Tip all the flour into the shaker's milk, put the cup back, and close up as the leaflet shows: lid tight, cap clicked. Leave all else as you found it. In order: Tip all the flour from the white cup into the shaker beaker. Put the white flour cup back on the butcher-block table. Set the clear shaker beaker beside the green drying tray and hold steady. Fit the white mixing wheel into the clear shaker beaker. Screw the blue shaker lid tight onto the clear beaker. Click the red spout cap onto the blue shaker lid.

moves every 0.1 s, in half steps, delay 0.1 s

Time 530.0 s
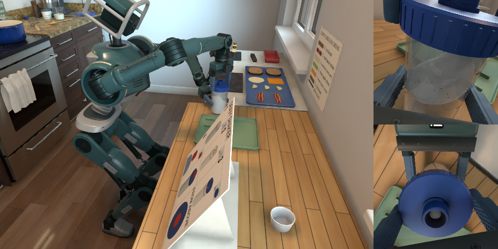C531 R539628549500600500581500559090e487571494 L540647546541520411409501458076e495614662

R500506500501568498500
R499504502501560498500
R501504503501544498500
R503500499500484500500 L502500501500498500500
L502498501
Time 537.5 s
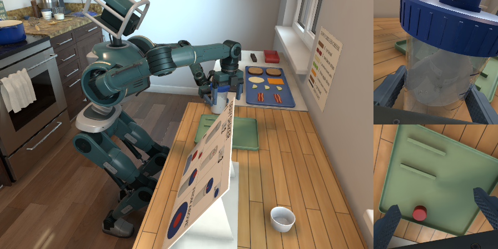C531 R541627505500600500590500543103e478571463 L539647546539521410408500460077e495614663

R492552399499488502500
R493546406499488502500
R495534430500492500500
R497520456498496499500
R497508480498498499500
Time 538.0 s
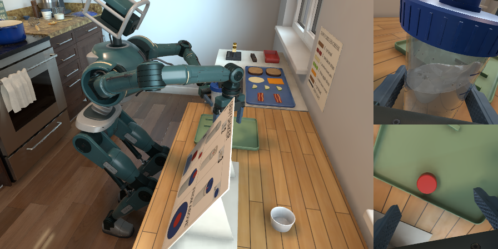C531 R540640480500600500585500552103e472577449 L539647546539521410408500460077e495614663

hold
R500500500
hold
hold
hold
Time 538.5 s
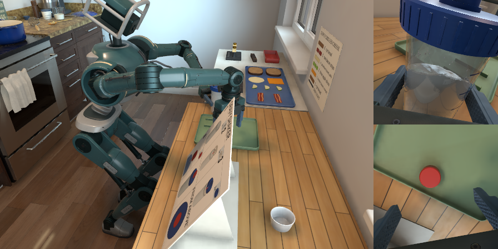C531 R539641477500600499585500553103e471578448 L539647546539521410408500460077e495614663

hold
hold
hold
hold
hold
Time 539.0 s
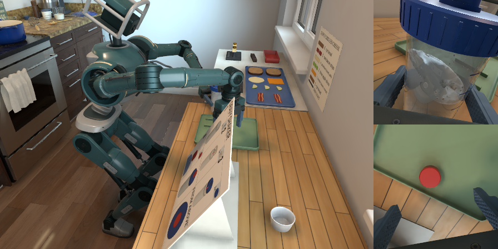C531 R539641477500600499585500553103e471578448 L539647546539521410408500460077e495614663

hold
hold
hold
R496508505500500500460
R490518509500500500460
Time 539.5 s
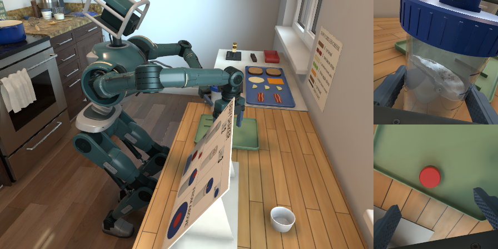C531 R539641477500600499585500553103e471578448 L539647546539521410408500460077e495614663

R484532514500500500460
R483542517500500500465
R486546514
R490544509
R494534504
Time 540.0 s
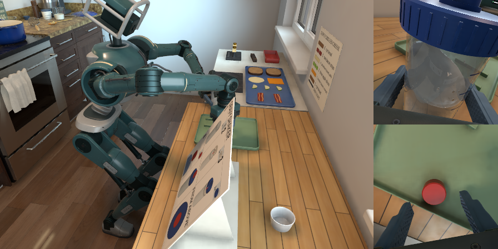C531 R536650480500600499585501553062e471581447 L539647546539521410408500460077e495614663

R498520499
hold
hold
hold
hold
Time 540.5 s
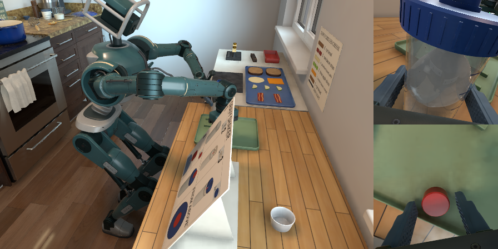C531 R535655481500600499585500553054e471583447 L539647546539521410408500460077e495614663

hold
hold
R499500502
hold
R500500500500500500460
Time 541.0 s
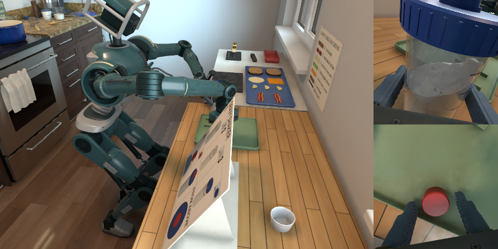C531 R535655481500600499585500553054e471583447 L539647546539521410408500460077e495614663

R500500500500500500460
R500500500500500500460
R500500500500500500460
R500500500500500500463
hold
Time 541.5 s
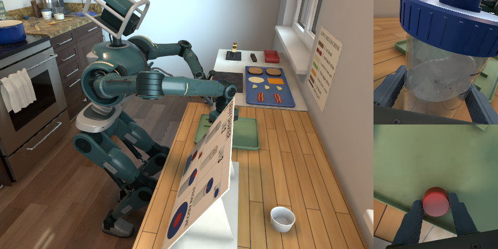C531 R535655481500600499585500553036e471583447 L539647546539521410408500460077e495614663

hold
R500494500
R499482502
R502464511
R505450523500498500500
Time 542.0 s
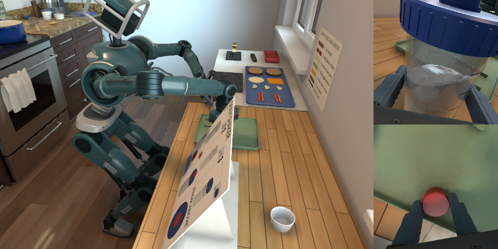C531 R535653481500600499585500553036e471582447 L539647546539521410408500460077e495614663

R507438541500494500500
R508430556500492500500
R507428564500492500500
R506428572502492501500e515462546
R502432577502492501500
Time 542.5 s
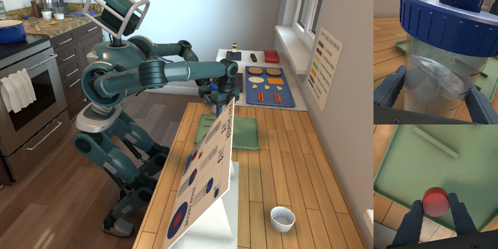C531 R537636493500600499582500557036e474575454 L539647546539521410408500460077e495614663

R499434578500490500500
R497438580500490500500
R497444584500492500500
R498448589500492500500
R498454593501490498500
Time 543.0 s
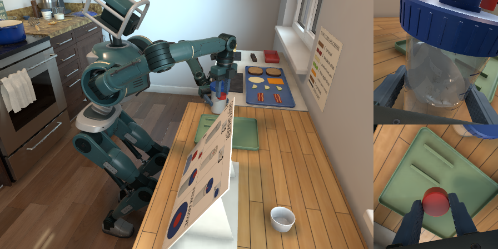C531 R536619515500600500577501564036e478566468 L539647546539521410408500460077e495614663

R500464594501490498500
R505476593500490500500
R509492593502492501500
R511506581500492500500
R513510558
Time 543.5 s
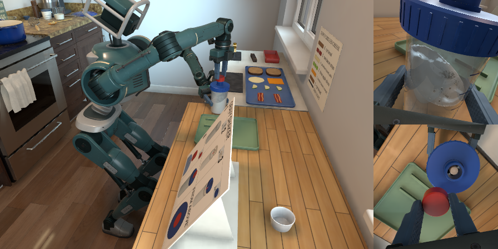C531 R537611540500600500571501571036e483564489 L539647546539521410408500460077e495614663

R511508536501496498500
R505504515
R501502504
hold
hold
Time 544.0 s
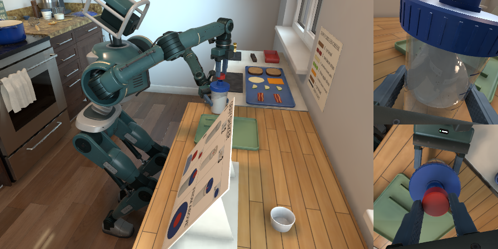C531 R539612549500600500568500573036e485567497 L539647546539521410408500460077e495614663

hold
hold
hold
hold
hold
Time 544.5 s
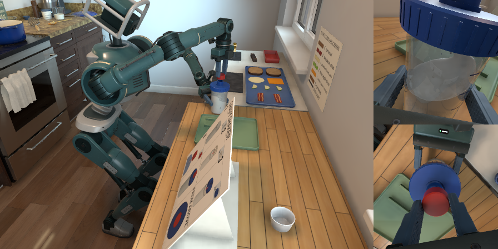C531 R539613549500600500568500573036e485567497 L539647546539521410408500460077e495614663

hold
hold
hold
hold
R496506501
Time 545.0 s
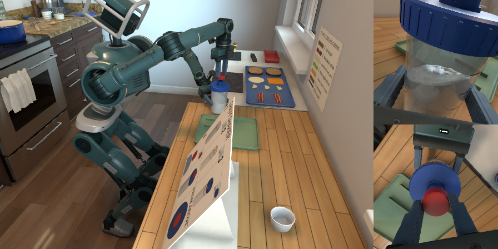C531 R539613549500600500568500573036e485567497 L539647546539521410408500460077e495614663

R494514500
R496518501
R497520501
R499520502
R500520500
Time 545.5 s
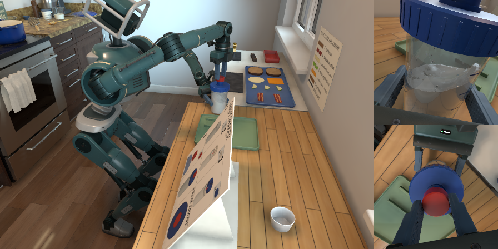C531 R538616549500600500569500573036e486567496 L539647546539521410408500460077e495614663

R501524498
R500518500
R500514500
R500516500
hold
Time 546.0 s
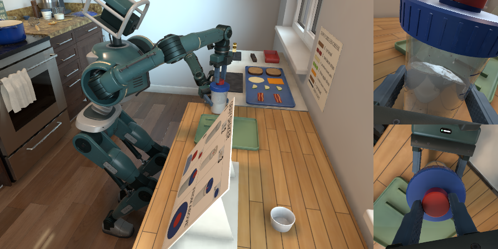C531 R538619549500600500569500573036e486569495 L539647546539521410408500460077e495615663

R498514499
hold
hold
hold
hold
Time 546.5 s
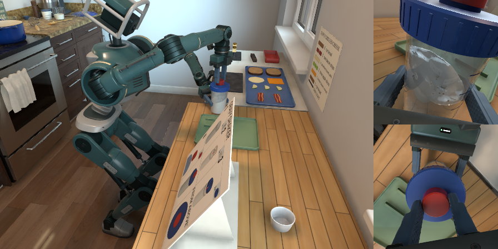C531 R538620549501600500569499573036e486569495 L539647546539521410408500460077e495615663

hold
R498508499
R498504499
R498500499
R498496499
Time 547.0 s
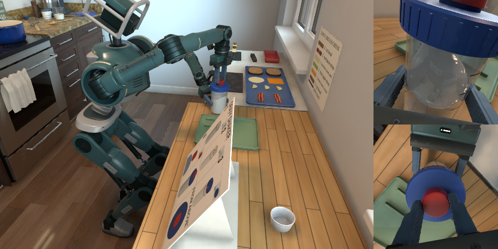C531 R538620549501600500569500573036e486569495 L539647546539521410408500460077e495614663

R498494499
hold
hold
hold
hold
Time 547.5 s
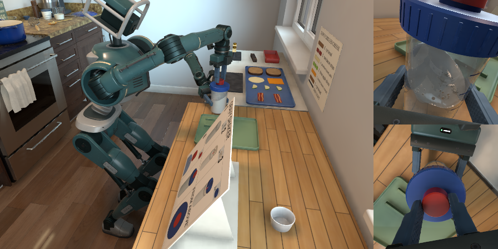C531 R538619549501600500569500573036e486569495 L539647546539521410408500460077e495614663

hold
hold
hold
hold
hold
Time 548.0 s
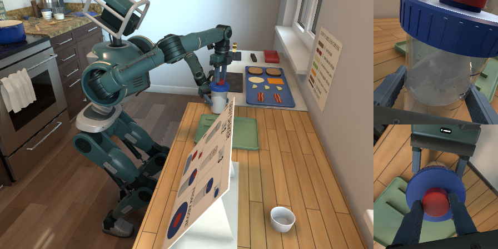C531 R538619549501600500569500573036e486569495 L539647546539521410408500460077e495614663

hold
hold
hold
hold
hold
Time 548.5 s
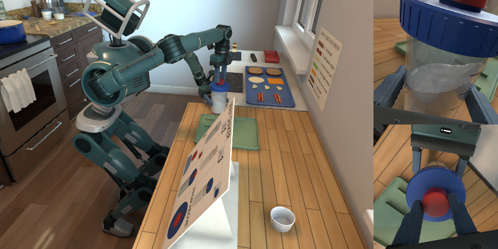C531 R538619549500600500569500573036e486569495 L539647546539521410408500460077e495614663

hold
hold
R500496500
R500496500500500500533 L500500500499500502533
L500502500
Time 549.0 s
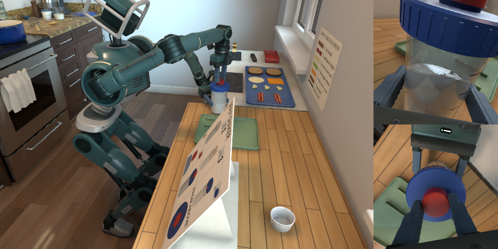C531 R538619549500600500569500573036e486569495 L539647546539521410408500460077e495614663

L498500499
R500498500 L497500501
R500498500
R499492502 L496498505
R499484502 L493496512
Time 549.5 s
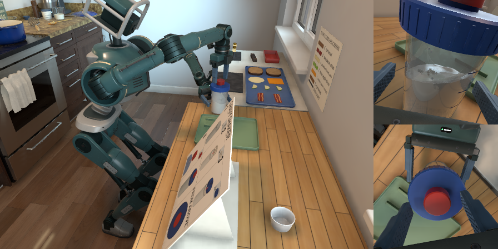C531 R538618549500600500569500573069e486568495 L539647546539521410408500460110e495615663

R493472495 L491494526
R485460488 L486492540
R468458471e476466466 L479486548501500498500
R444468454 L478482554
R431476443 L476476555
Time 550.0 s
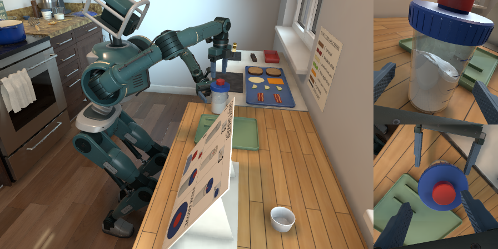C531 R534610546501600500568500573069e483563492 L536645554539521410408500460110e487614670

R428478440 L476470555
R438484448 L481470546
R456490463 L487478531
R477496481 L494488517
hold
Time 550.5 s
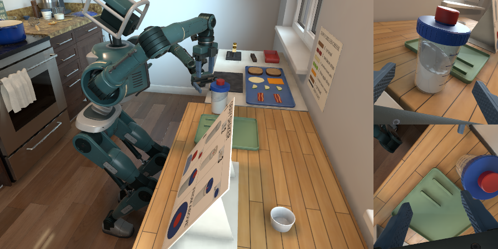C531 R518605532501600500569499573069e473557472 L530638567539521410408501460110e473612680

hold
hold
R500500500
hold
hold
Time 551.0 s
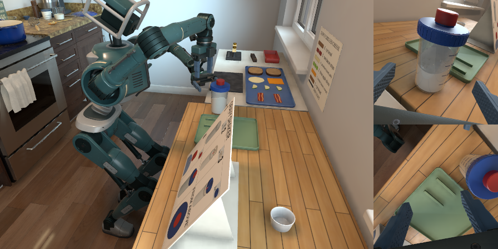C531 R517605531501600500569500573069e472557471 L530638568539521410408500460110e472612680

hold
hold
hold
hold
hold
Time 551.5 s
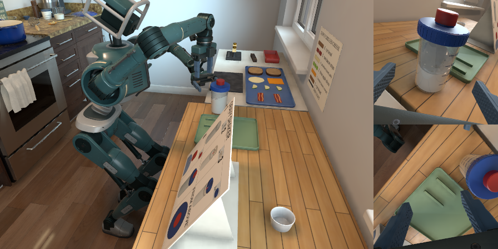C531 R517605531501600500569500573069e472557471 L530638568539520410408500460110e472612680

hold
hold
hold
hold
hold
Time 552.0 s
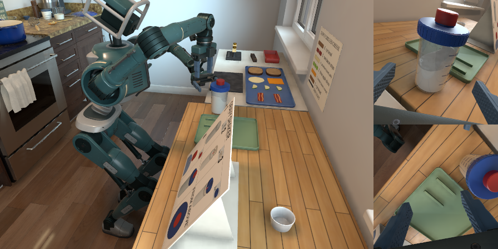C531 R517605531501600500568500573069e472557471 L530638568539520410408500460110e472612680

hold
hold
hold
hold
hold
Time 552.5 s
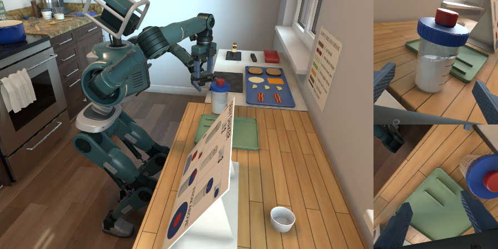C531 R517605531501600500568500573069e472557471 L530638568539520410408500460110e472612680

hold
hold
hold
hold
hold
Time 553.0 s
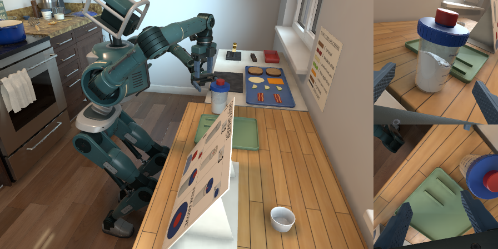C531 R517605531501600500568500573069e472557471 L530638568539520410408500460110e472612680

hold
hold
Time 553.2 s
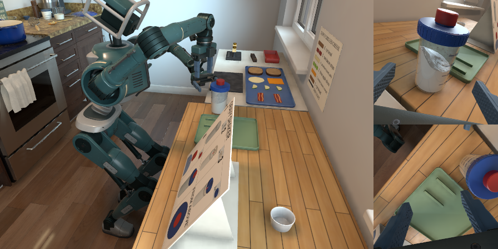C531 R517605531501600500568500573069e472557471 L530638568539520410408500460110e472612680

hold
hold
hold
hold
hold
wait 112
done
